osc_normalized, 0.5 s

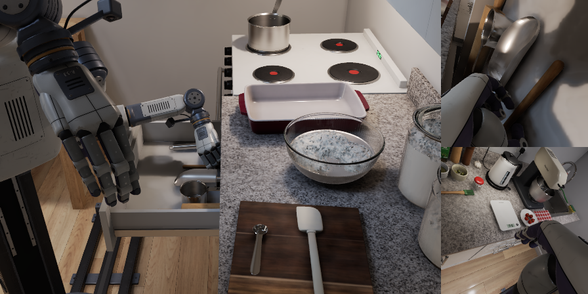R 625 -11 549, 0 0 -100, 100 0 0, 96, tips 15 -12 123, 21 106 124, 4 106 125, -13 107 122, -28 104 102. L 127 590 5, 32 30 -90, -73 68 -3, 12, tips 17 -28 107, 17 -66 108, 6 -43 74, -10 -40 66, -21 -39 59. Base. Camera 1110 -230 908, -64 55 -54, 66 75 -2

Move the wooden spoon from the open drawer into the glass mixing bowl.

[0.000, 0.000, 0.000, 0.000, 0.000, 0.000, -1.00, 0.000, 0.000, 0.000, 0.000, 0.000, 0.000, 0.000, 0.000, 0.000, 0.000, 0.000, 0.000, 0.000, 0.000, 0.000, 0.002, -0.009, -0.033, 0.000, 0.000, 0.000, 0.74, 0.000, 0.000, 0.000, 0.002, 0.007, 0.000, 0.000, 0.000, 0.000, 0.000, 0.000, 0.000, 0.000, 0.000, 0.000, 0.000, 0.000, 0.000]
